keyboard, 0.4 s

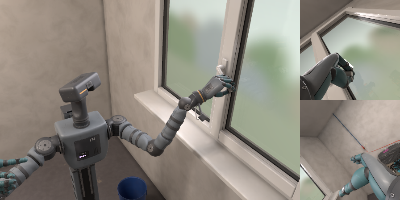R -401 606 607, 99 -2 14, 13 -30 -95, 96, tips 15 -12 123, 21 106 124, 4 106 125, -13 107 122, -28 104 102. L 366 552 1036, 92 18 35, -25 95 16, 0, tips 10 -33 122, 20 -39 121, 5 -43 121, -12 -47 122, -27 -61 109. Camera 2011, 0 51 86, 100 -1 0

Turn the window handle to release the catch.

L> d5 r29 s9 k14 l8
